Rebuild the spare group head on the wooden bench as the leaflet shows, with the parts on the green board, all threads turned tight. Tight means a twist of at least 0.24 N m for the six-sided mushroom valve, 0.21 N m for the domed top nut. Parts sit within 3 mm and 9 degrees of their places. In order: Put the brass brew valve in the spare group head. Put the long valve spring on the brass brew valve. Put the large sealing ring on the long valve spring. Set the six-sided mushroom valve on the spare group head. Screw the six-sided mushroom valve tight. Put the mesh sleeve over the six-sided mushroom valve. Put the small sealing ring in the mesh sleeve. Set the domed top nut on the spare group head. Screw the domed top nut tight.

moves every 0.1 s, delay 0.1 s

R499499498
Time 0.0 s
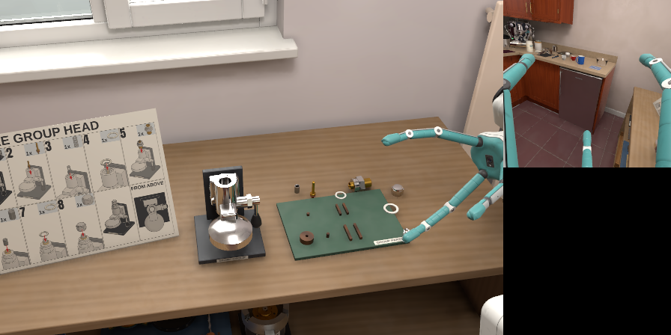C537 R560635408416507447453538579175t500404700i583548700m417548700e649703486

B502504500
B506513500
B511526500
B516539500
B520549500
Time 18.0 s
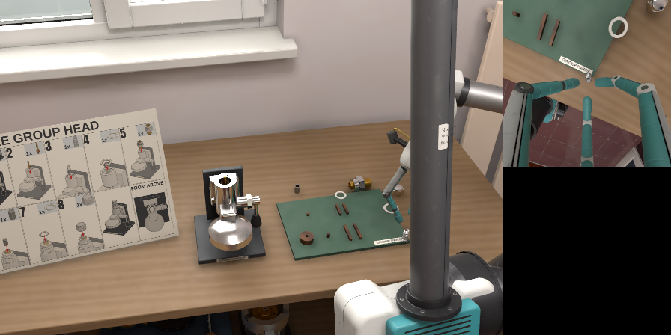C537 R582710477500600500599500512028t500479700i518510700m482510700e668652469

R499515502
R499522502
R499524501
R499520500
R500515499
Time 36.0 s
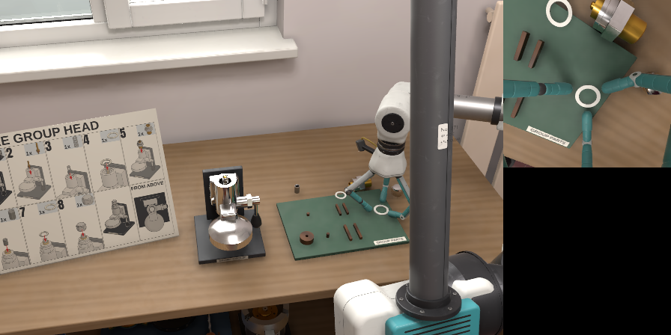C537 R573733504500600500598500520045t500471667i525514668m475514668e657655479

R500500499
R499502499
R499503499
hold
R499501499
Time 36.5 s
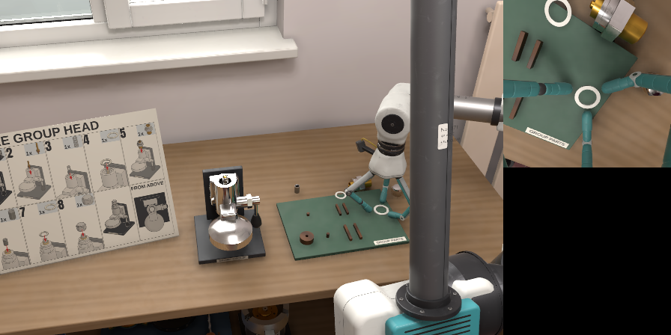C537 R573734505500600500598500520045t500471667i525514668m475514668e657655479

hold
Rt500499501
hold
Ri501500500
hold
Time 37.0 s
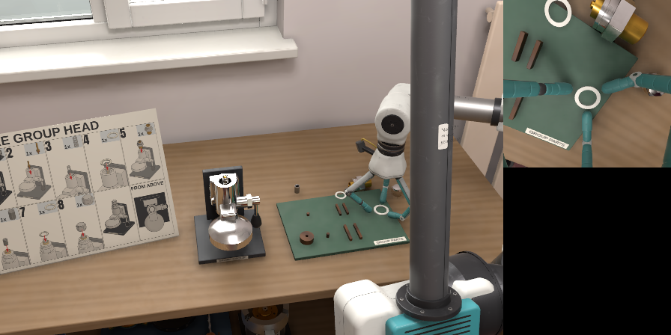C537 R572734505500600500598500520045t500472667i525515668m475514668e657655479

Rt500504501i496497500m505497500
hold
Rt500505500i495498500m505497500
Rt500505500i495498500m505497500
Rt500505500i495498500m505498500
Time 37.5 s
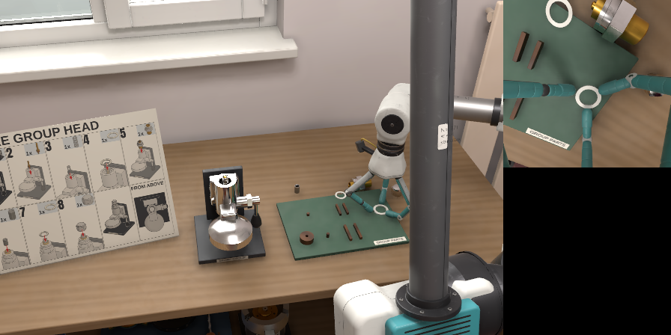C537 R572734504500600500598500520034t500476667i520512668m481511668e657656479

Rt500504501i501500500m500501500
Rt500505501i500501500m500501500
Rt500504498i494497497m506497497
hold
hold
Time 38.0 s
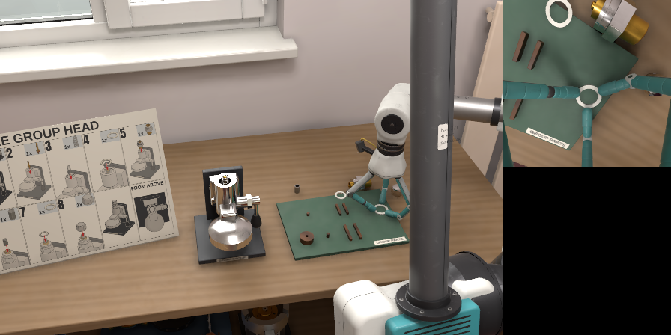C537 R572734504500600500598500520028t500483667i520511667m481511668e657655479

Rt500502498i493496497m507497497
Rt500503498i492496497m508496497
Rt500504498i491496497
Rt500505498i490496496m509496496
Ri490495496m510495496
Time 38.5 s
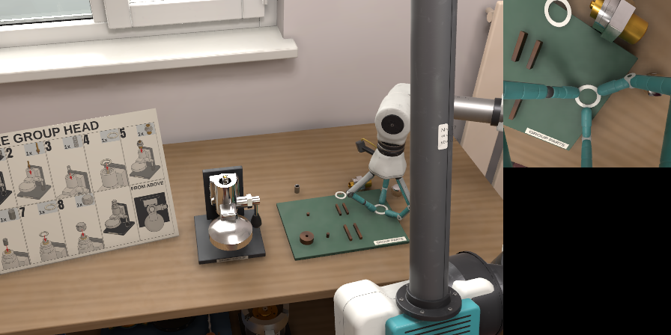C537 R573734505500600500598500520028t500482666i520511667m481510667e657656479

R500498498t500506497i489495495m511495495
R500493498
R499487498t500507496i487494494m513494494
R498479498501500500500
R494468497505500502500t500509495i486493493m514493493e502487495
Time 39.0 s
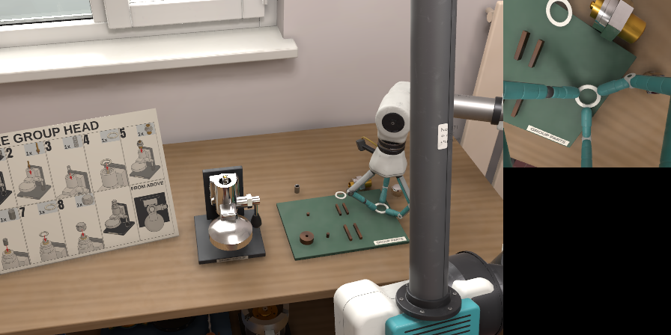C537 R573732504500600500598500520028t500482666i520511667m481510667e658655479

R489454495510500504500e505480491
R481441491517499507500t500510495i484492492m516492492e506474488
R473435487523499510500e506472486
R463436484524498511500e497470490
R454440482520498512500
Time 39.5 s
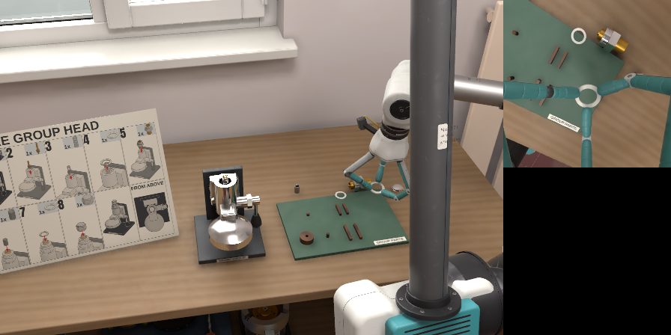C537 R566713503492598519598504521028t500482666i520511667m481510667e659647476

R446446482514498511500
R439453482507497509500
R433461482502497507500e454475514
R429468481499496507500e447477514
R426475481498497507500e445478512
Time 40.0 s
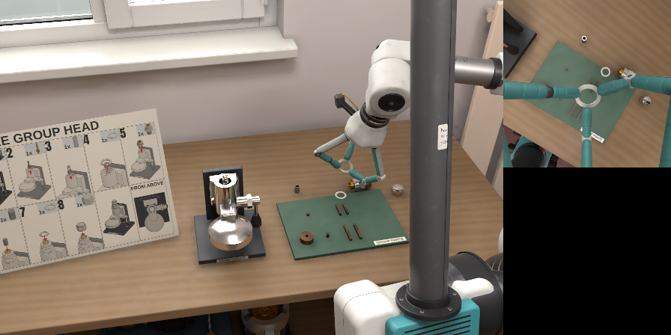C537 R543693498480592533596512525028t500482666i520511667m481510667e648635477

R425481480498496507500
R423486481496497504500
R421490482492497499500
R419494483486497491500
R418499484481498484500
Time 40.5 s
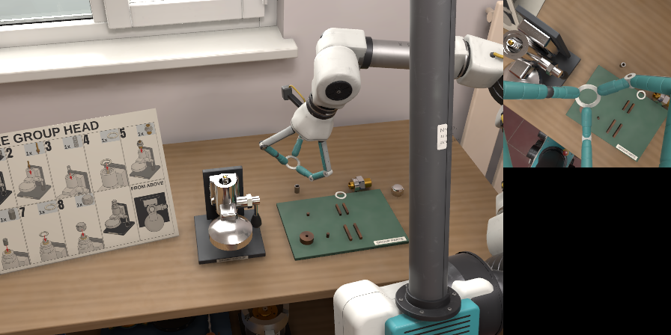C537 R513686492475593526594518528028t500482666i520511667m481510667e622627482

R421502485480498480500e383506494
R429505485483498481500
R442505486488499485500
R457505489493499491500
R473503493
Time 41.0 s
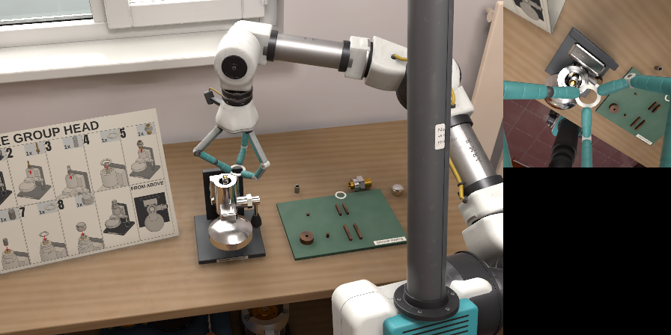C537 R486688485498600502596502528028t500482666i520511667m481510667e579628481

R486501496499500499500
hold
hold
hold
hold
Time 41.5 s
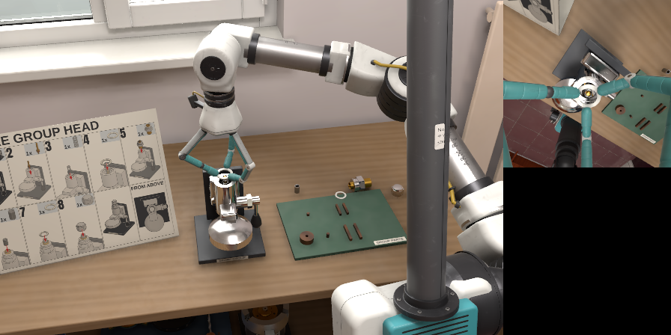C537 R481689484500600500596500528028t500482666i520511667m481510667e569630478

R500503499
R500508499500500499500
R499510499
R499509499
R499507499
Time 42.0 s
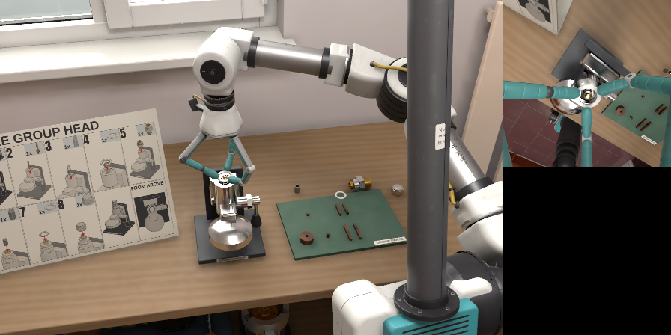C537 R481692484501600499596499528028t500482666i520511667m481510667e569631479

R500505498
hold
hold
R499500499
hold
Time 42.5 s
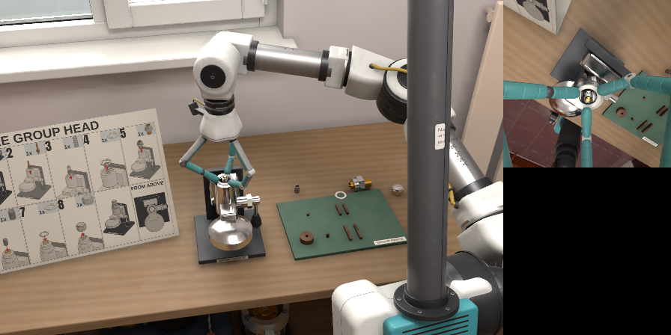C537 R481693484501600500596499528028t500482666i520511667m481510667e569632479

hold
hold
Rt500507497i488494495m512493494
Rt500502499i496498498m504498498
Rt500499500i501500500m500500501
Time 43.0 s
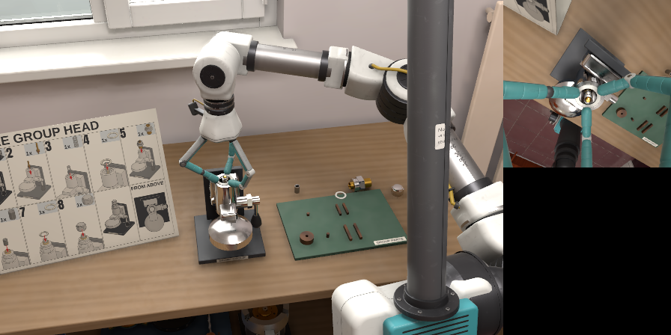C537 R481693484501600500596499528028t500482666i520511667m481510667e569632479

Rt500499500i501501500m499501500
Rt500498500i502501500m498501500
Rt500495500i503502500m496502500
Rt500493501i503502500m496503500
hold
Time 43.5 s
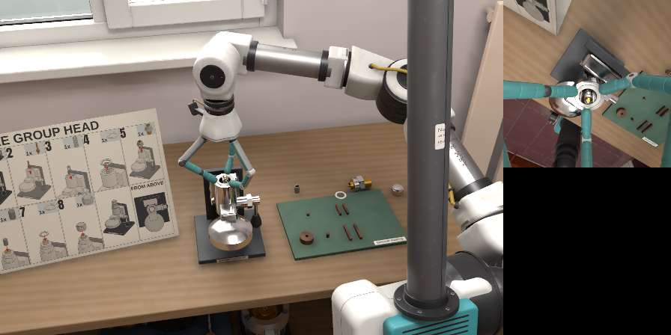C537 R481693484501600500596499528036t500478666i523512667m478511668e569632479

Rt500497501
hold
hold
hold
R500498498
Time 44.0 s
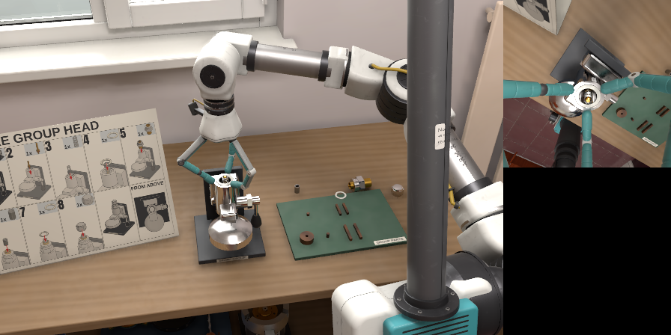C537 R481693484501600500596499528041t500473667i524513667m476513668e569632479

R500491498
R500482498
R499469499
R499460499
R499460499
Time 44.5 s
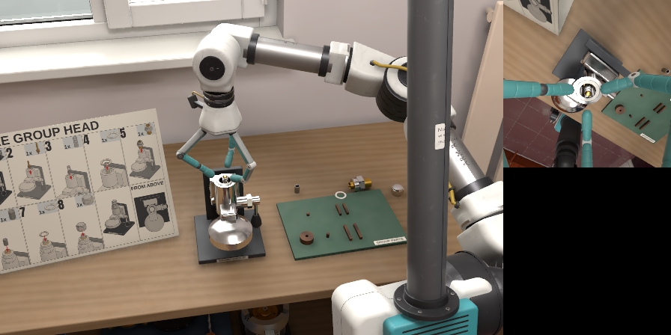C537 R481688484501600500596499528041t500473667i524513667m476513668e569630478

R500467498
R499479498
hold
hold
hold
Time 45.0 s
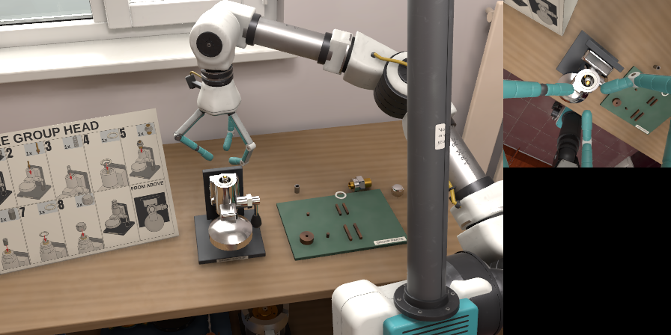C537 R481678484501600499596499528041t500473667i524513667m476513668e567626475

hold
Rt500499501i500501501
Rt500491510i506504510m493504509
Rt500469525i524514525m475515525
Rt500447529i545526529m455526530
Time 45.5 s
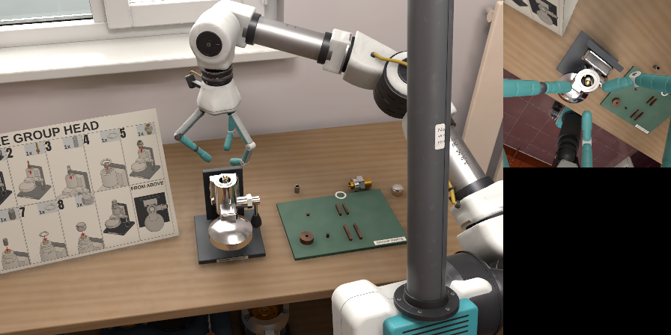C537 R481677484501600500596499528054t500466675i529517675m471516675e567626475

Rt500450518i548528518m453528518
Rt500473506
Rt500486500i512507500m488507500
hold
hold
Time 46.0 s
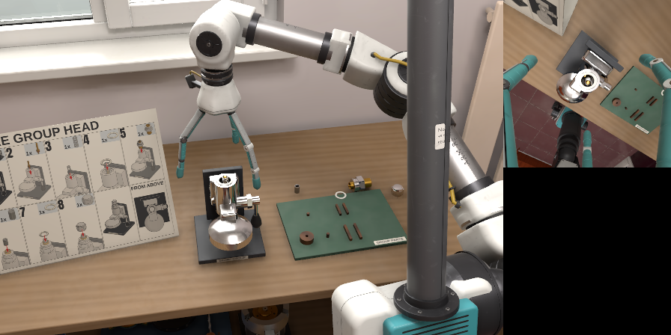C537 R481678484501600500596499528175t500405700i583548699m417548699e567626475

R510497503502505501500t500503500i497498500m503498500
R521495509503512504500t500509500i492495500m508495500
R537492516507522510500t500512500i490494500m510494500e561487516
R548492520509530517500t500511500i490494500m510494500e585484517
R554493521511536522500t500511500i490494500m510494500e598487515
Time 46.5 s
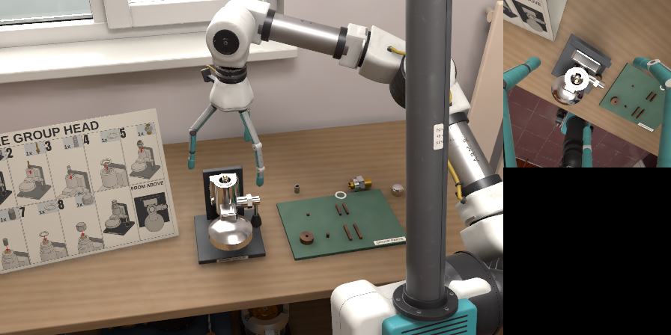C537 R487676488495600505599504514156t500415700i573542700m427542700e575624477

R554494520511539525500t500511500i490494500m510494500e599490508
R551497519509542525500t500511500i490494500m510494500e591495502
R548498519505543524500t500511500i490494500m510494500e580497496
R546500519500545520500t500511500i490494500m510494500e566499493
R544501520495546517500t500511500i490494500m510494500e553502493
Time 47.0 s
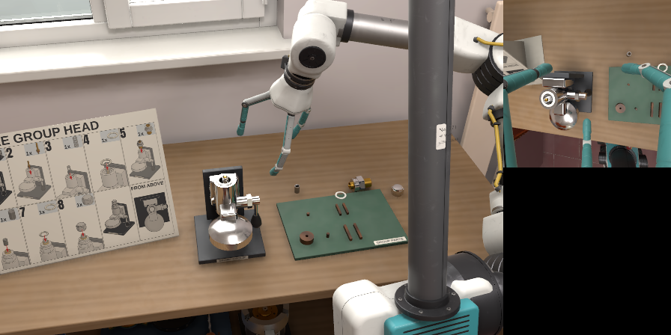C537 R507674498472592527586536464118t500434700i557532700m443532700e612619479

R543503521491547515500t500511500i489494500m510494500e543502492
R542503522489548514500t500511500i489494500m510494500
R542505522488548513500t500512500i489494500m510494500
R542506521488548513500t500512500i490494500m511494500
R541509521489548513500t500502500i497499500m503499500
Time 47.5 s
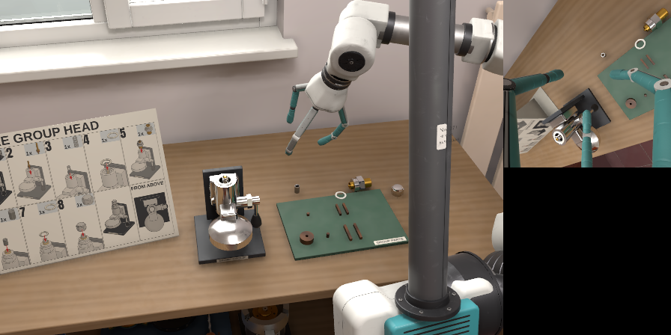C537 R524676507474590534537542418079t500453700i539523700m460523700e630619475

R540511520490548514500t500509498i488493498m512494498e530506492
R540513520490548514500t500504500i498499500m503499500e530507492
R540516521490547514500t500509499i491495499m510494499e529508492
R539521521489547513500t500499501i503502501m497501501
R538524521487547511500
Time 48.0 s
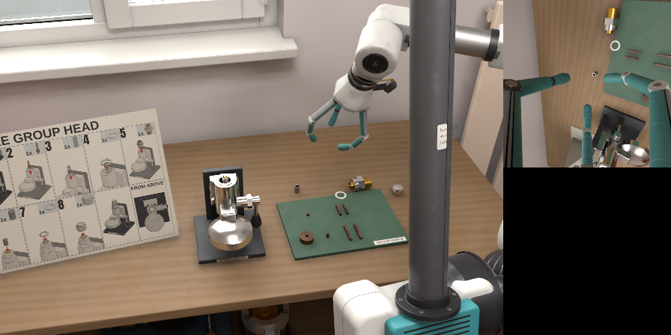C537 R541681516479591537471530409056t500464699i529517699m471517699e642621472

R535527521483547507500
R532530520479545504500i502501500m498501500
R528535520476544500500
R525540519474541497500e482515519
R520542516476537496500
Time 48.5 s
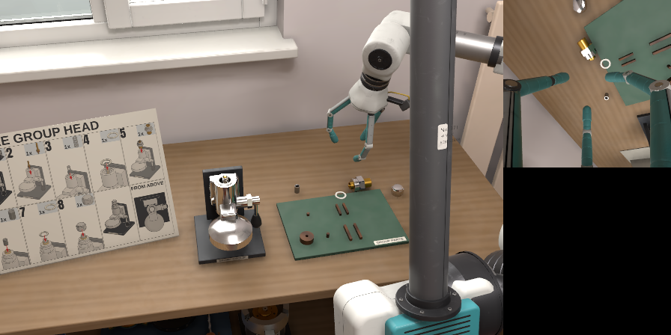C537 R555694523491597522420506440065t500461700i534520699m466519700e645626473

R516542512480532496500
R511536508487525496500
R507529504492518497500
R503517501
R501508499499505500500
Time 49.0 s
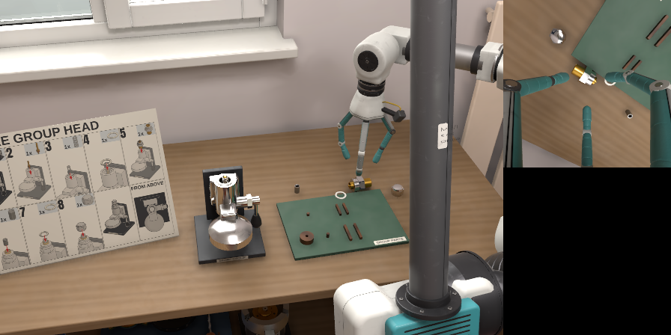C537 R562709526500600501404500473066t500461700i534520699m466519700e639631480

R500502499500502500500
hold
hold
hold
R499506499
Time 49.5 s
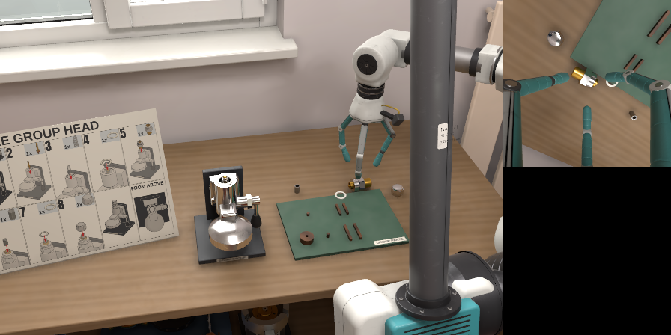C537 R562711526500600500403500476066t500461700i534520699m466519700e639632480

R499514499
R499522500
R499525500500499500500
R499525500
R500523499
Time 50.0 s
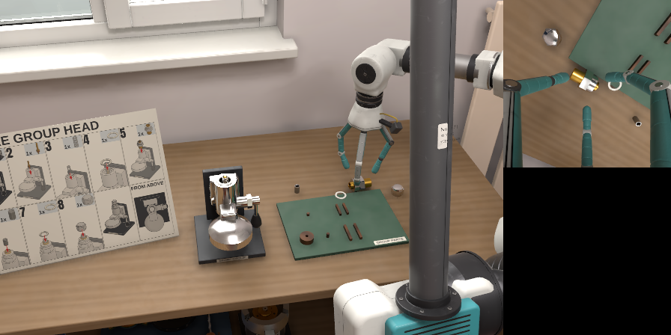C537 R562717527500600500403500475066t500461700i534520699m466519700e639635481

R500518499
R500513499
hold
R499504498
hold
